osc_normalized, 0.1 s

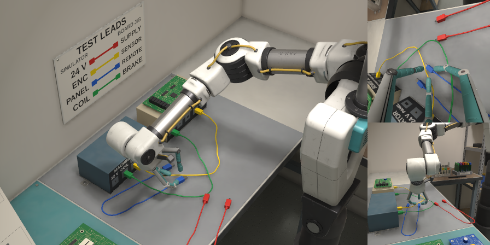R 492 -35 46, -17 -54 -82, 25 78 -57, 31, tips 0 -22 200, 19 11 199, -19 11 199. Base. Camera -284 1001 1407, 44 -61 -66, -81 -59 1

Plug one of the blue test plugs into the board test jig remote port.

[-0.005, -0.019, -0.024, 0.000, 0.001, 0.006, 0.65, 0.000, 0.000, 0.000, 0.000, 0.000, 0.000, 0.000, 0.000, 0.000, 0.000, 0.000, 0.000]
